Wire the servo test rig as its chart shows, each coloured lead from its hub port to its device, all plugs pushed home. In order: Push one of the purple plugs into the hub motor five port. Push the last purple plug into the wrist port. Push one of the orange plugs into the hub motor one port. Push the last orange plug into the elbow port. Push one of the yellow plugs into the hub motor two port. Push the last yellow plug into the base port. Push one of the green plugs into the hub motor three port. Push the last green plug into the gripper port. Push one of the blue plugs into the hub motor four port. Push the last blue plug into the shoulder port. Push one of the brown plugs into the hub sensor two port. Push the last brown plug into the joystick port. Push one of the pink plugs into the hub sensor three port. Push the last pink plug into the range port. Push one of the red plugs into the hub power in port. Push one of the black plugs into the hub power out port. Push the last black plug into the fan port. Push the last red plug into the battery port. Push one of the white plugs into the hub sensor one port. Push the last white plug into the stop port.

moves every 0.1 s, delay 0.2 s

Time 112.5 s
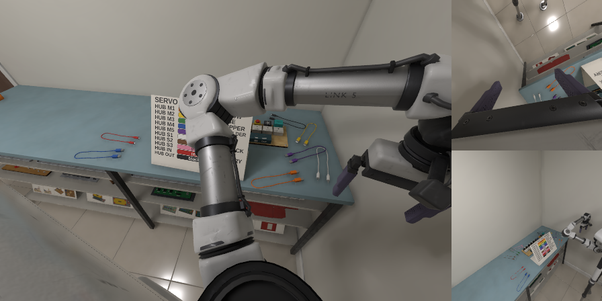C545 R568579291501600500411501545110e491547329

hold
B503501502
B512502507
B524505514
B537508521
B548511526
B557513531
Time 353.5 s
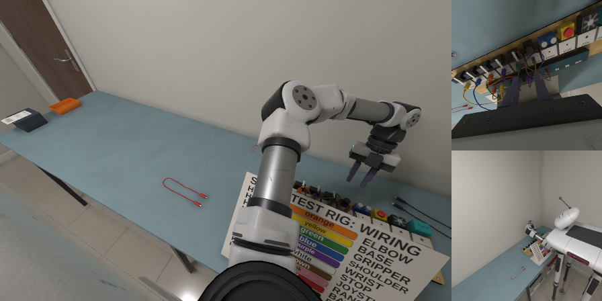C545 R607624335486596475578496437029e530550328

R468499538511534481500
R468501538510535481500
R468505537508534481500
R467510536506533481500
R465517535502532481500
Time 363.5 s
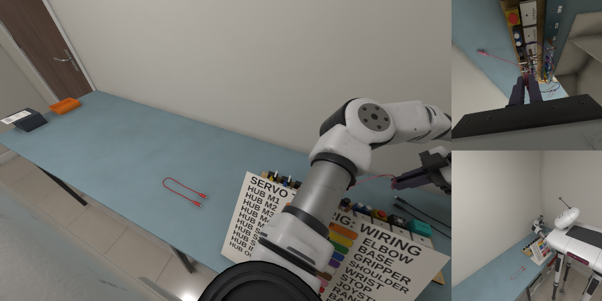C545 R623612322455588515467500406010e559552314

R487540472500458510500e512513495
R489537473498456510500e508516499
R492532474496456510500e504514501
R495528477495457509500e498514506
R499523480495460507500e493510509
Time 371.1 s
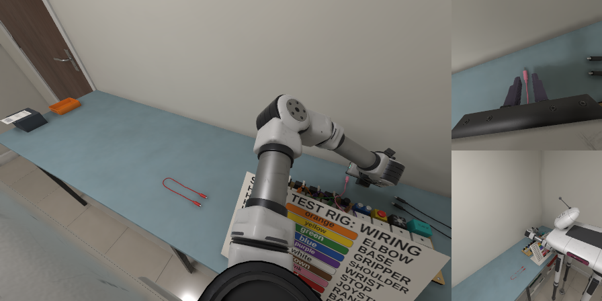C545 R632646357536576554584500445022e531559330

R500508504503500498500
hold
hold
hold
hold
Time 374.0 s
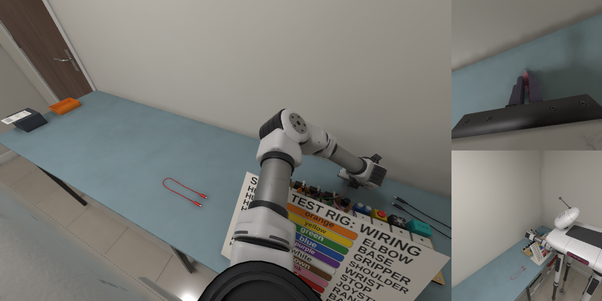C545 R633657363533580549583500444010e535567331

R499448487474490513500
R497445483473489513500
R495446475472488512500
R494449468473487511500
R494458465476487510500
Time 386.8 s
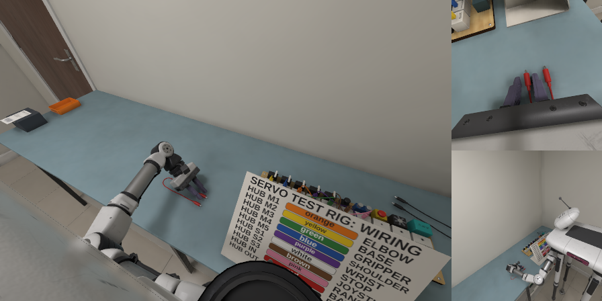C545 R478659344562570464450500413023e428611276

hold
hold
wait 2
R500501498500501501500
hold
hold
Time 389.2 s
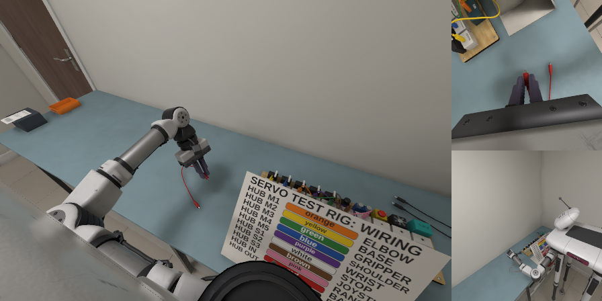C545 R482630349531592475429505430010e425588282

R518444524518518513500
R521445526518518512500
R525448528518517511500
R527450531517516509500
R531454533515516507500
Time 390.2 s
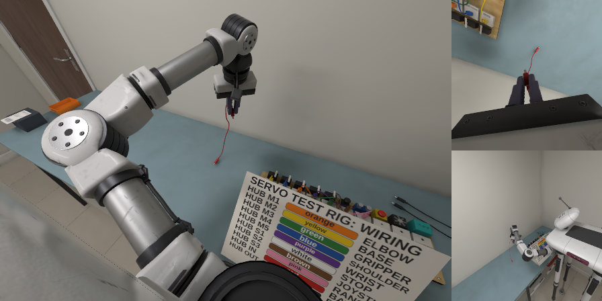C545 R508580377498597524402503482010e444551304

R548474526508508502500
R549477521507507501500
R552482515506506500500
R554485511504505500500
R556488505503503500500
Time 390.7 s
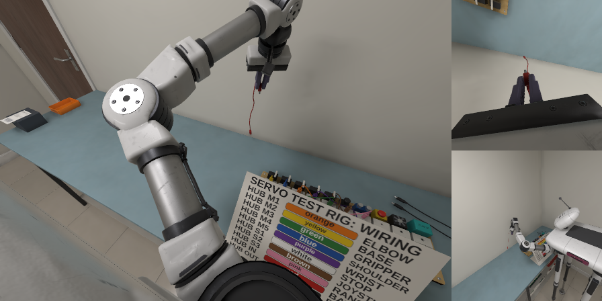C545 R531566391499593537400501497010e463544316

R557490500503503500500
R558492494
R558494489502502500500
R559496483
R560498479
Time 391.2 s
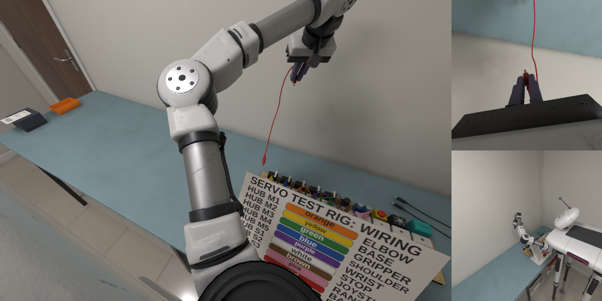C545 R560561391501591541400500502010e484539323

R561499475
R561500474
R561500474501499499500
R560501474
R557503475501498500500
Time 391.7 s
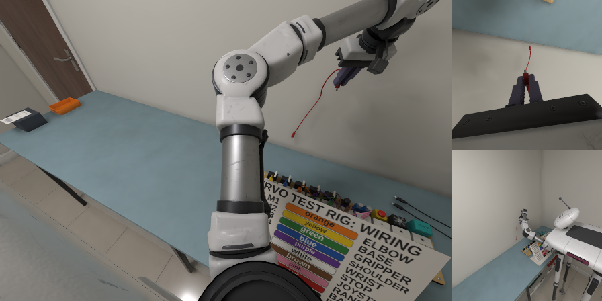C545 R590560380501591541400500503010e507536325

R552507476500497500500
R547511478500495500500
R542515480500493499500
R537518480500491499500
R532521479500489500500
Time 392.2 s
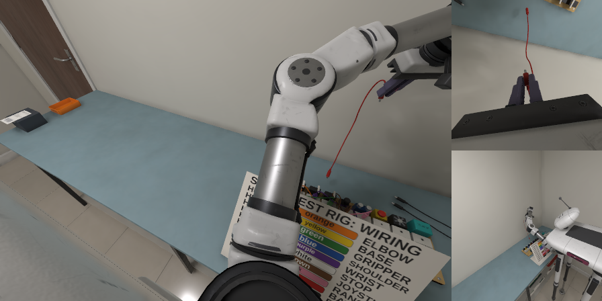C545 R616564367499591541400500497010e532536321

R526524477500486500500
R522526475500484499500
R516528473500481499500
R512530471499479499500
R506533469498477499500
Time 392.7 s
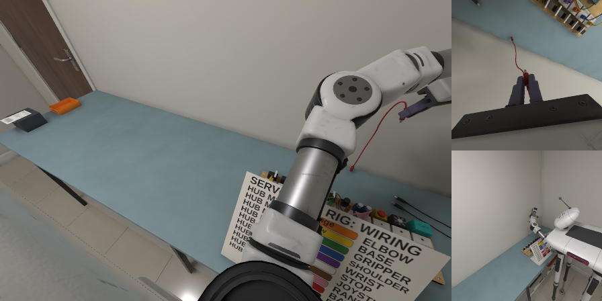C545 R630575356490591540403501474010e549541317

R503533468498476499500
R500532468498476499500
R500528468498477499500
R500524469499479499500
R501520470499481499500
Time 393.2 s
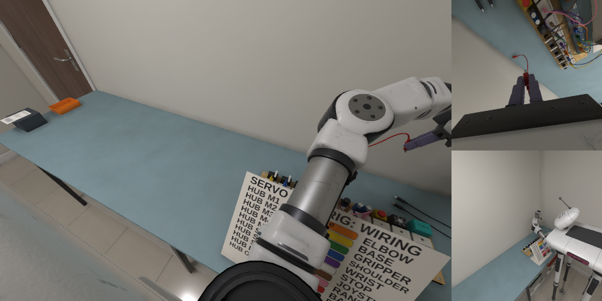C545 R632591340477592531421501438010e557548315

R501517472499483499500
R500514475498485499500e504501497
R500511480498488499500e502495496
R500508484499491499500e501495497
R501506488499494499500
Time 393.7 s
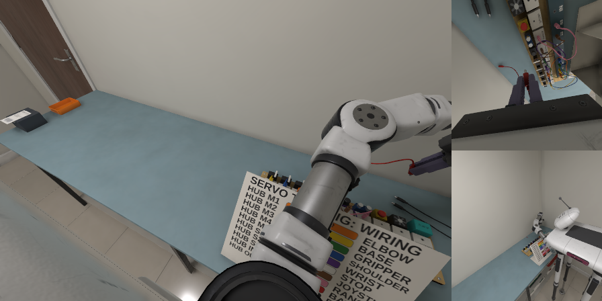C545 R632600326470593521444500417010e560552314

R500505492500496499500
R500502497500497500500
hold
R500500500
hold
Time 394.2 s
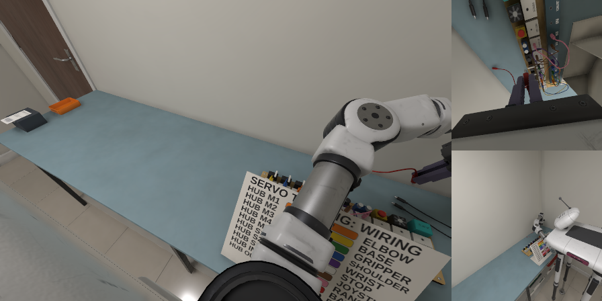C545 R633602322469594517451500413010e560552313

R500500500
hold
R500502499500499500500
R499507496500496501500
R497516492501491503500e505500496
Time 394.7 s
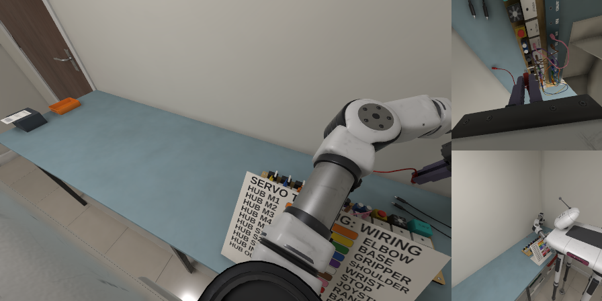C545 R633603322469594517451500413010e561552313

R495524488502484505500e508500493
R493531483502478506500e511501491
R491536479501472507500e513506491
R489539476500466509500e514508490
R488540473499460510500e513511492
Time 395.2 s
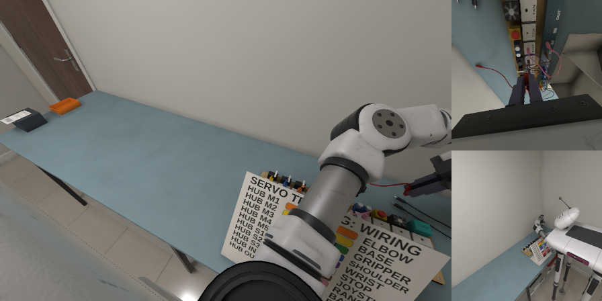C545 R630614316459591510475499403010e564553311

R490539471498456510500e510514496
R492536472497455510500e505514500
R495531476495455509500e498512505
R498527479494457508500e494510508
R501523483494460506500e490507511
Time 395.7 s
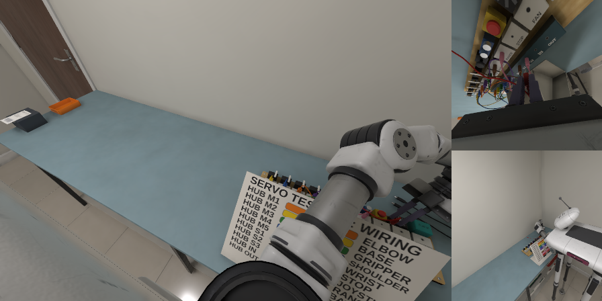C545 R625633303448581473544499410010e569558308

R503519487494465504500e488503512
R504514491494470503500e486501512
R504510495495477502500e488501510
R502507497497486501500e493500506
R501503499499494500500
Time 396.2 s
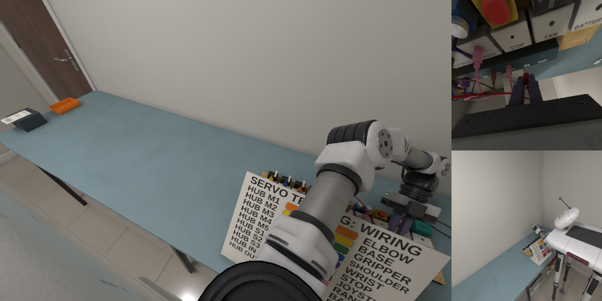C545 R626642296469572438588498453010e565561313

hold
hold
R500500500500500500500
hold
hold
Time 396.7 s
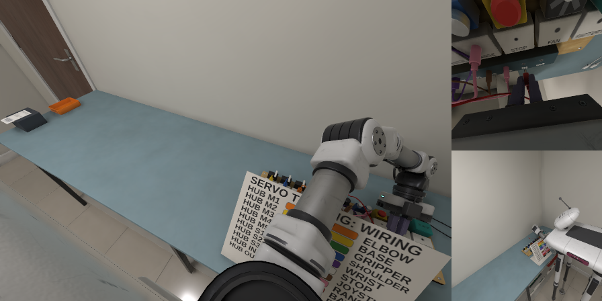C545 R626643295474571435592498461010e563561314

hold
R500504500499500501500
R499507500498500502500e501512502
R499508499e499514504
R500506500e496510504
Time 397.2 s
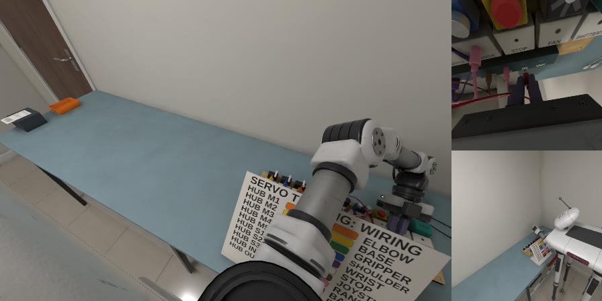C545 R626644295473570434592498461010e563562314

R500504500e497508504
R500504500e496508504
R500504500e497507503
R500505500e497508503
R500505500e497508503
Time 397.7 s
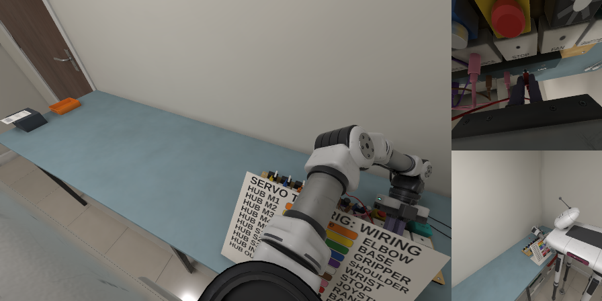C545 R626647295473570434592499461010e563567316

R500506500e497508503
R500507499e498507502
R500509499501500499500e496506503
R500509499
R500510499
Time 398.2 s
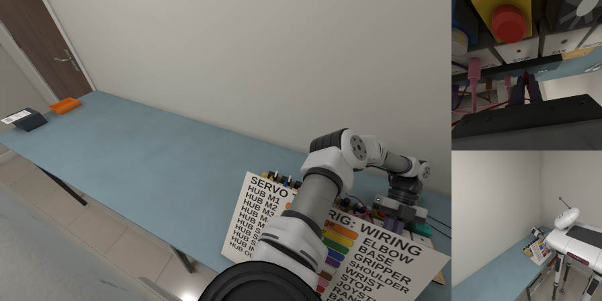C545 R626648295473569433592499461010e562571318

R500512499
R500510499501500500500
hold
hold
R500506499
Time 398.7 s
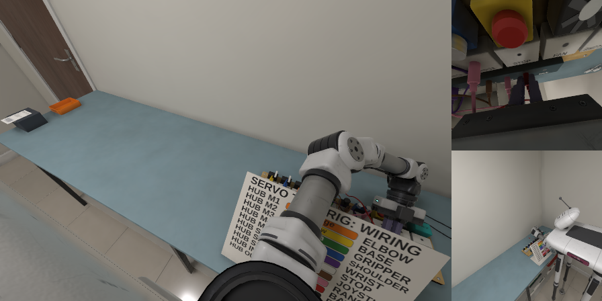C545 R627650295473570433592498461010e562573318

R500503500501500500500
R500501500500500500500
R500500500
R500503499
R500506499
R500504499
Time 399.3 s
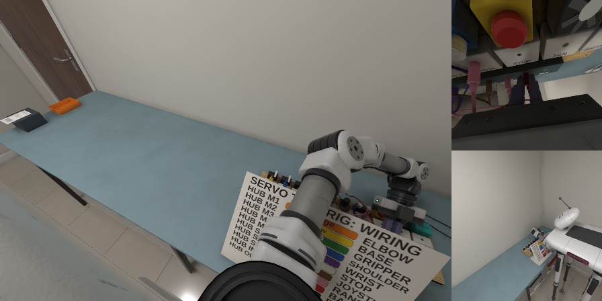C545 R626650295473570433592499461010e561572318

R500502500
hold
hold
R500500500
hold
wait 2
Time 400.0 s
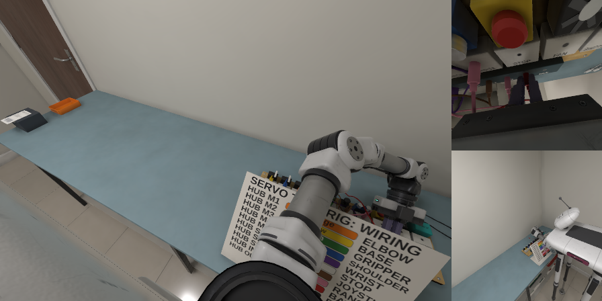C545 R626650295473570433592499461010e561573318

R500500500500500500510
R500500500500500500509
hold
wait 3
R501500501
R501498502
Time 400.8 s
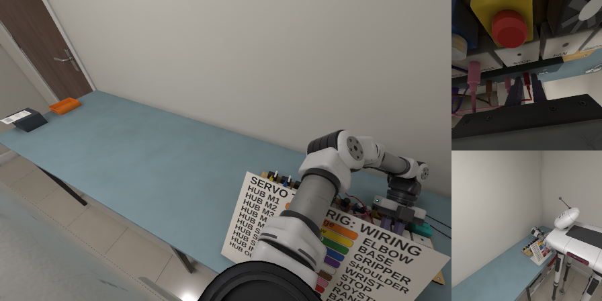C545 R626650295473570433592499461019e561572318

R502492505
R504482509
R506473514502499499500
R506465519506499498500
R506461525512498496503
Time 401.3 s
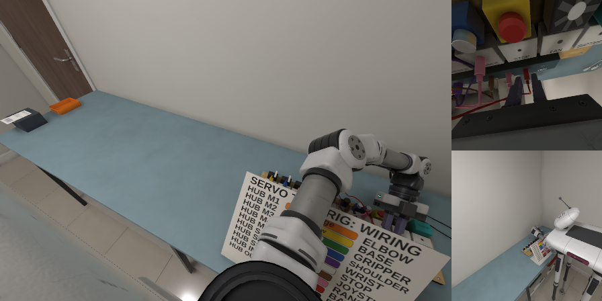C545 R627645298473570434592499461019e561572318

R506461531520496494500e484459502
R505466537527494492500e474460506
R502474543533491491500e468465509
R499482548537487492500e465474510
R495489551537482494500e468484511
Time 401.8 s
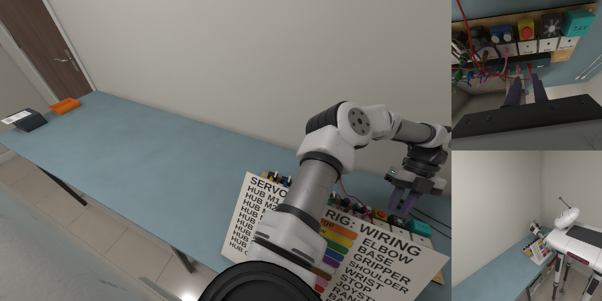C545 R630628313485589457595501467022e555556319

R493494550535480495500e474493510
R491498546531480496500e480502510
R492500538525483497500e487507508
R494500527517488498500e493506505
R497500516510493499500e498503502
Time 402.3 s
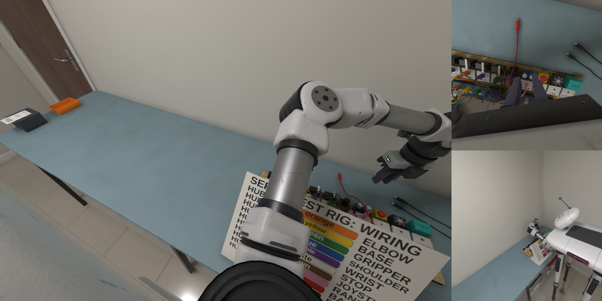C545 R627623336498599512600502499022e541549324

R498500508505497500500
R499500503502499500500
hold
hold
hold
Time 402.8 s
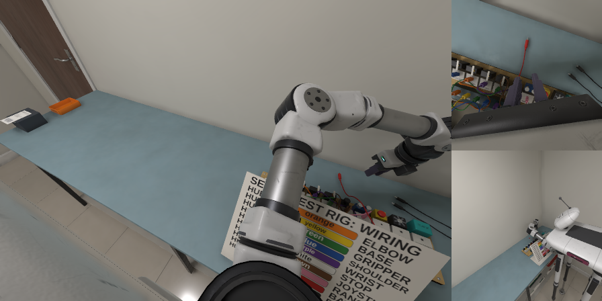C545 R626623342498597525600500509022e539550325

B500499500
B500496500
B500491500
B500484500
B500478500
B501472500
B501468500
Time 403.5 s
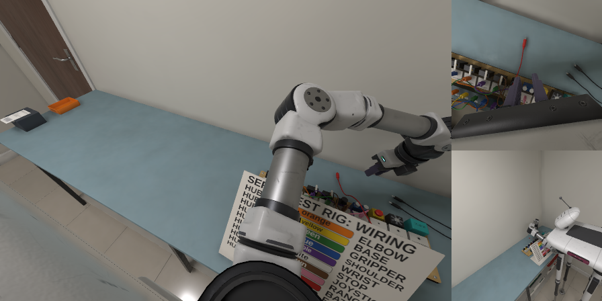C545 R626623342498597525600500509022e539550325

B501464500
B501461500
B501458500
B501456500
B500454500
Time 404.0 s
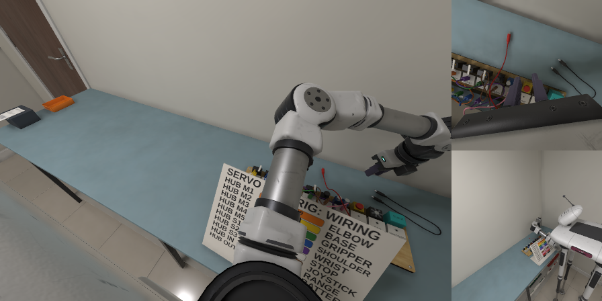C545 R626623342498597525600500509022e539550325

B500454500
B501454500
B501456500
B501458500
B501462500
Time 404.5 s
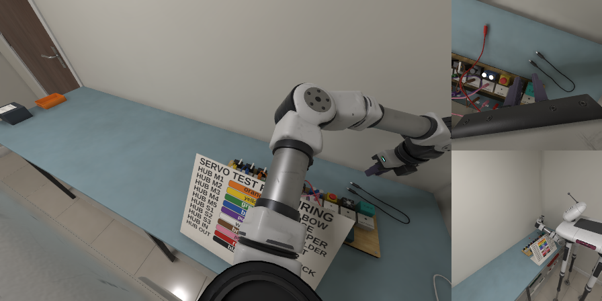C545 R626623343498597525600500509022e539550325

B501465500
B500469500
B500474500
B500480500
B501486500
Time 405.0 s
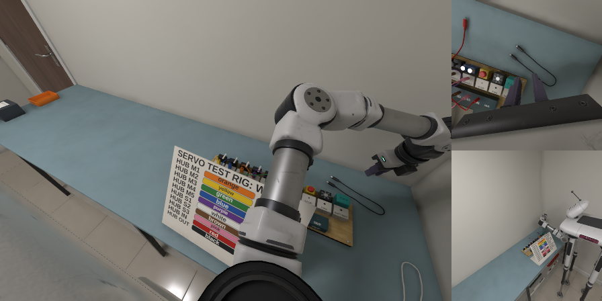C545 R626623342498597525600500509022e539550325

B500491500
hold
hold
hold
hold
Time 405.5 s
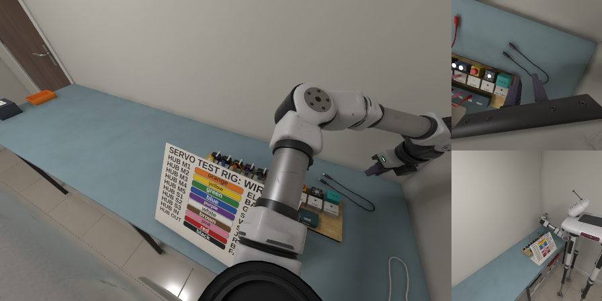C545 R626623342498597525600500509022e539550325

hold
hold
hold
hold
R499504502501498501500
